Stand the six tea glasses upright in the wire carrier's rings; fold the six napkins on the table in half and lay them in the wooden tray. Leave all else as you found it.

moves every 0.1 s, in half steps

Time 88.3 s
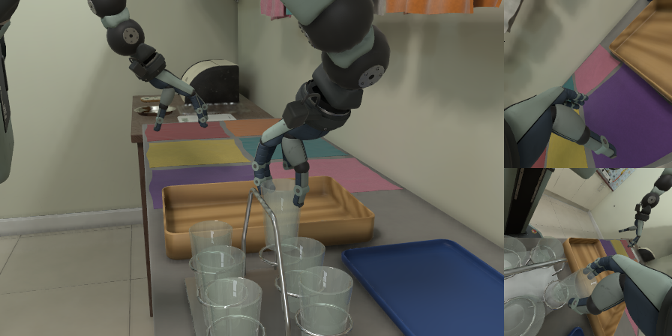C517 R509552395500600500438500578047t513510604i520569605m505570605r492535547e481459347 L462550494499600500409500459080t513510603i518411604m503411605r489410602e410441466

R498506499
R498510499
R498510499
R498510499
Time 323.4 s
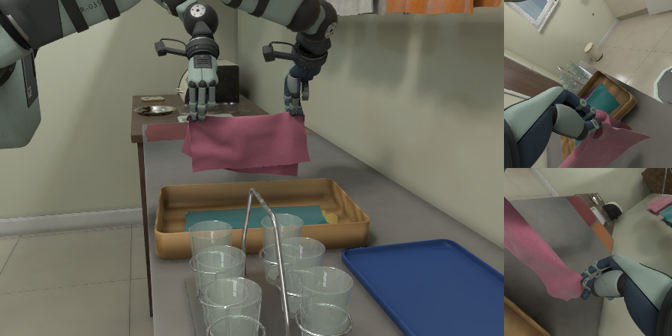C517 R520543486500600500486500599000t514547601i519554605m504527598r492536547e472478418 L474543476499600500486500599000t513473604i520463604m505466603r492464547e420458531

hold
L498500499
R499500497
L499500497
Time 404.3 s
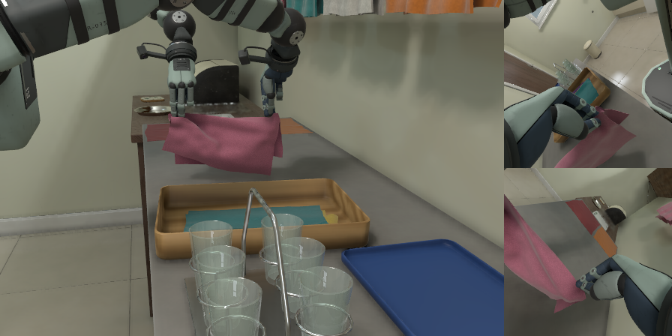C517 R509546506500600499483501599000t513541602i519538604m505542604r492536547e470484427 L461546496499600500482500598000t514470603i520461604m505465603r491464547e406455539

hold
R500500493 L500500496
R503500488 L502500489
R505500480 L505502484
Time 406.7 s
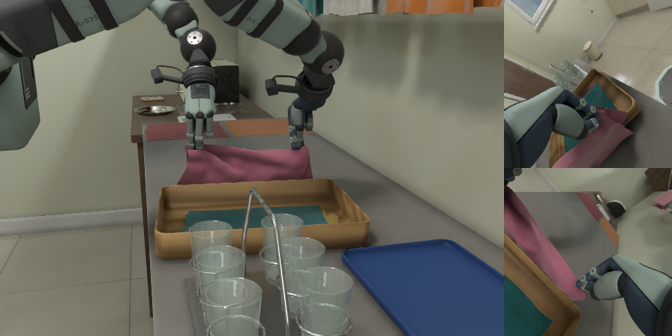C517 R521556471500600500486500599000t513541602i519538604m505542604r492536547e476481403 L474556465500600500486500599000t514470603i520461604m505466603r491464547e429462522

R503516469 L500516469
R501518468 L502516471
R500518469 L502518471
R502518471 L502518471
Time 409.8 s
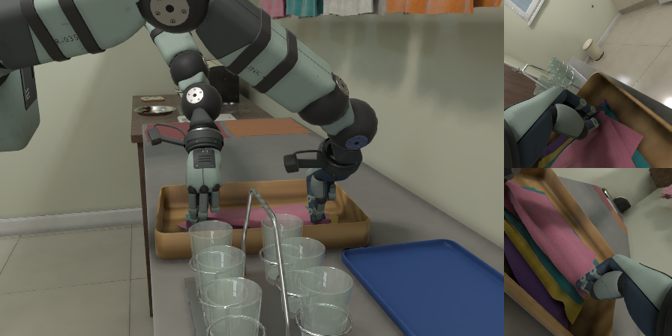C517 R527577434500600500486500599000t513541602i519538604m505542604r492536547e478490383 L479577429500600500486500599000t514470603i520461604m505466603r491464547e446482495

hold
hold
hold
R496490507 L497490505
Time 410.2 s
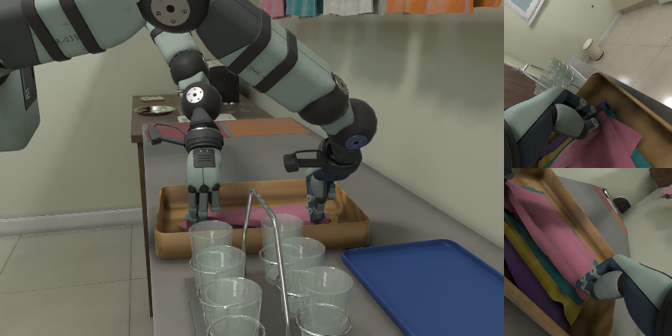C517 R527577435500600500486500599000t513541602i519538604m505542604r492536547e478490384 L479577429500600500486500599000t514470603i520461604m505466603r491464547e446481496

R495482511 L495480511
R493472519 L495472520
R492462525e496484502 L494464525499500502500
R493452531499500497500 L495454532
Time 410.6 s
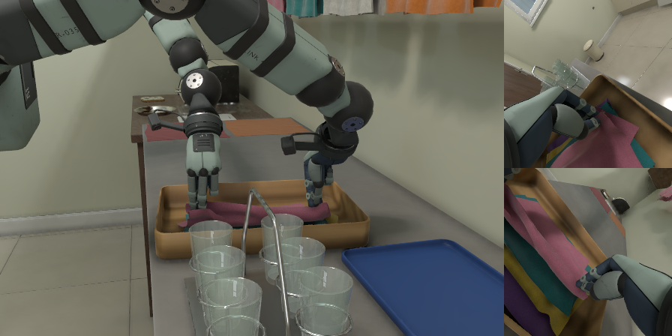C517 R526570439500600500486500599000t513541602i519538604m505542604r492536547e477487384 L479570433500600500486500599000t514470603i520461604m505466603r491464547e444477499

R493446535 L494448536
R491444541 L492446540502502501500
R490444543 L491446541
R490446543 L492446544
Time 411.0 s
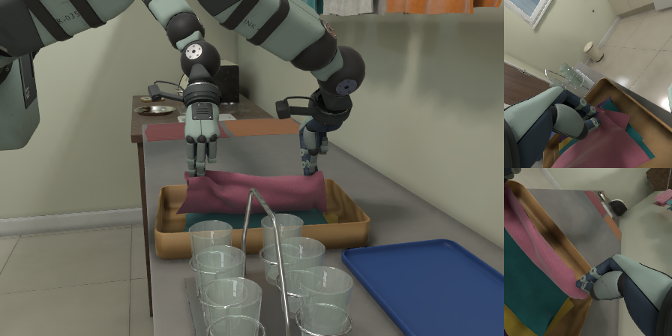C517 R524559448501600500485500599000t513541602i519538604m505542604r492536547e476480387 L477559442499600500486500599000t514470603i520461604m505466603r491464547e438468506

R493448542 L494448545
R494448545 L494450545
R491450546 L493452547
R490454550 L492454551
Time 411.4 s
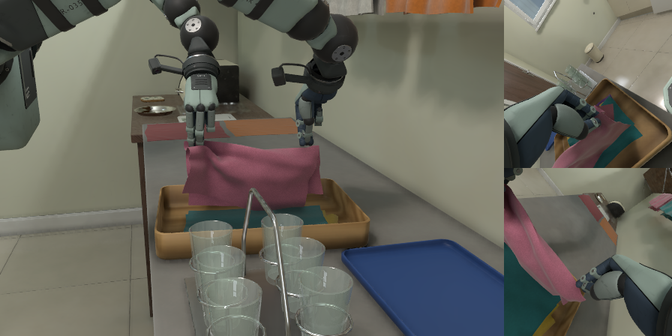C517 R523548457501600500485500599000t512542602i519538604m505540603r492536547e474475392 L476548452499600500486500599000t514470603i520461604m505466603r491464547e431461513

R490460555t504522487 L490458555
R488466558 L491466558
R487470560 L490472559
R481478561i496490494 L484478558501498498500
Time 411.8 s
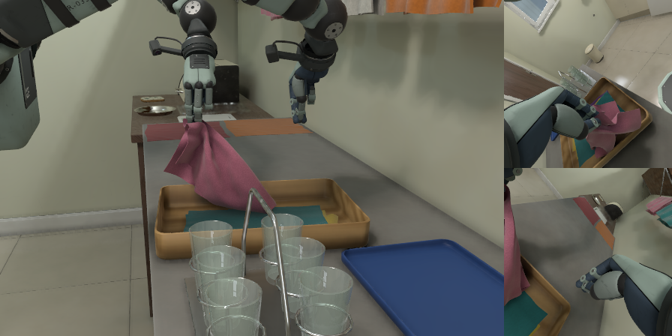C517 R521541470500600500485500599000t512542602i519538604m505541604r492536547e473474399 L474541464499600500486500599000t514470603i520461604m505466603r491464547e424456522

R475484560500498500500t504521488 L476484558501496498500
R469490558500496500500t504521487 L469490554500496500500e463496541
R464496555500494500500t503518490i496491496m499490495r500501499 L466496547500494500500e466498540
R466502547500494500500t501510494i498495498m499494497r500501498 L471500541502494501500
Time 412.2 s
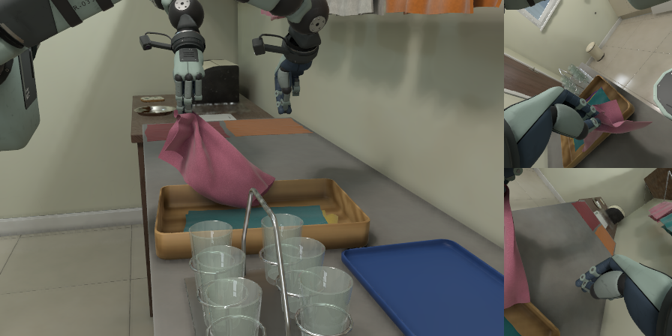C517 R514540482500600499482501598000t514543602i521539605m505541604r492537546e472473407 L468540475500600500482500598000t514470603i520461604m505466603r491464547e415454530

R472502539500494500500t499502498i499499499m499498499 L475500534502496501500
R479502527t498495501i500502501m500502501r500500501 L478500524502496501500
R484500518501498498500t499498501r500499503 L484500514
R490498508t499499500r500498504 L491500506
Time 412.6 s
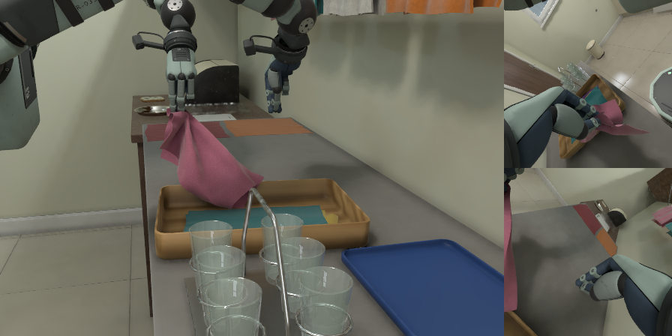C517 R511540488501600499480501598000t513541602i521540605m504541604r492536547e471473412 L464540480499600500480500598000t514470603i520461604m505466603r491464547e410453534

Rt498498500i501501500m500501501
Rr500499502
Rm499501501
Ri501502501r500500501
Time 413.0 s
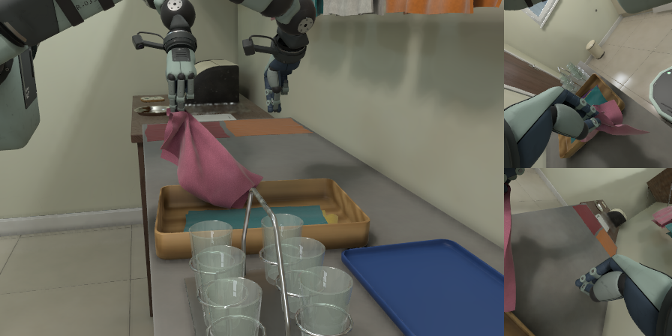C517 R510540488501600500480501598000t512540602i521539604m504540604r492535550e471473412 L464540480499600500480499598000t514470603i520461604m505466603r491464547e410453534

Rm500502501r500500501
Rt498498500
R498500496i501502500m500502501 L499498497
hold
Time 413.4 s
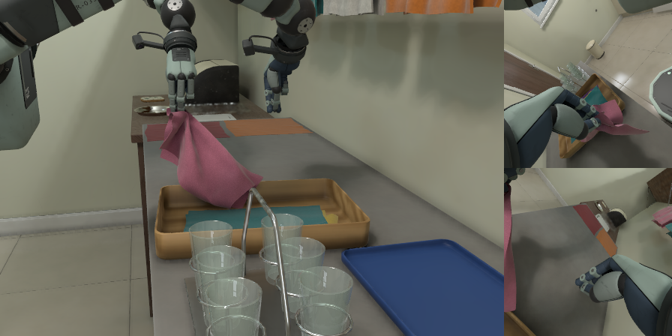C517 R510541488501600500480501598000t512540601i521540605m504540604r492535551e471473412 L464540480499600500480499598000t514470603i520461604m505466603r491464547e410453534

Rm499502501
hold
Rm500503502
Rt498498500i502503501
hold
B501505500
Rt497498500 B502517500
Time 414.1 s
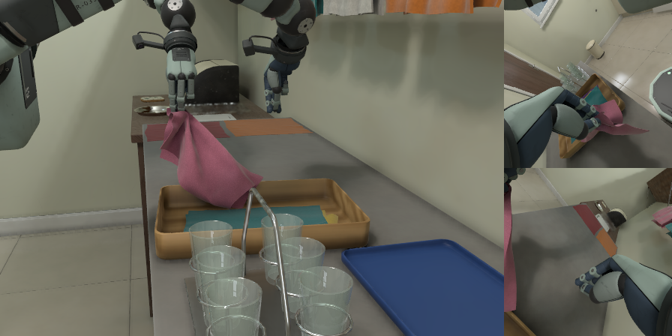C517 R510540488501600500480500598000t512540601i522540605m504541605r492535551e471473412 L464540480499600501480499598000t514470603i520461604m505466603r491464547e410453534

L498500503498500499500 B503530499
B504542499
L494500510 B505551500
B506557500
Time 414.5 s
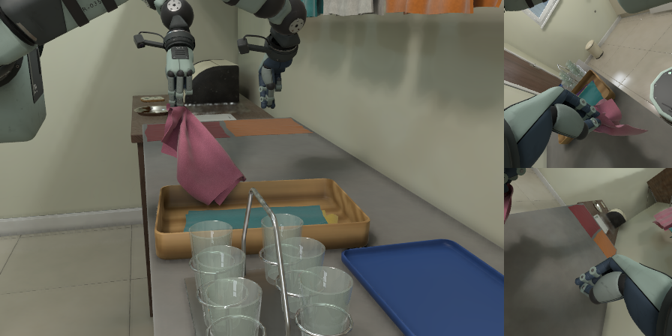C517 R507541505501600500480500598000t512539601i522541605m504541605r492535551e467473429 L461540497499600500480500598000t514470603i520461604m505466603r491464547e406453551

Ri500501500m499502501 B506558500
B506555500
R499498495 B505549500
B504540500
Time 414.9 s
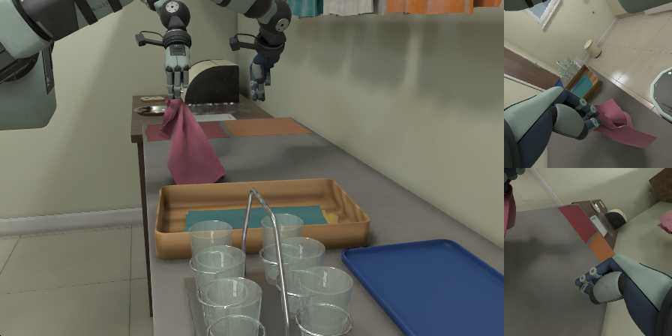C517 R503541529501600499480501598000t512539601i521539605m503541605r492535551e463473452 L456540521499600500480500598000t514470603i520461604m505466603r491464547e402453574

B503528500
B501514500
R501498491502500501500
Rm500502501 L501498491
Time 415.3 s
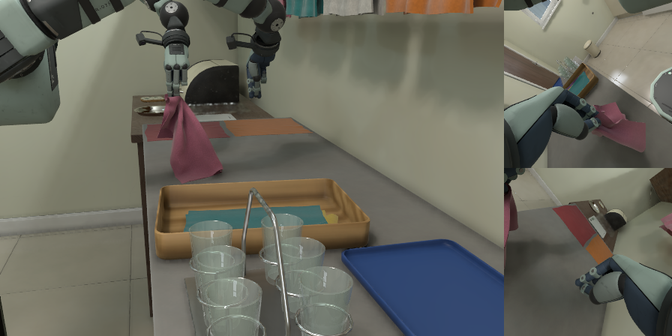C517 R501541536501600499480501598000t512539601i521539605m503541605r492535551e461473459 L455540528500600500480500598000t514470603i520461604m505466603r491464547e401453582

hold
hold
hold
hold
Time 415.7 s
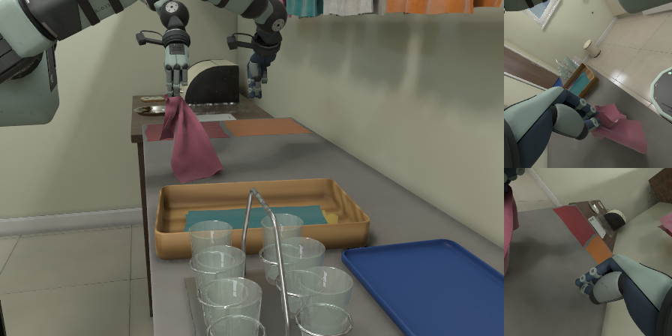C517 R501540535500600500480500598000t512539601i521539605m503541605r492535551e462473459 L455540528499600500480500598000t514470603i520461604m505466603r491464547e401453582

R498498496
hold
hold
hold
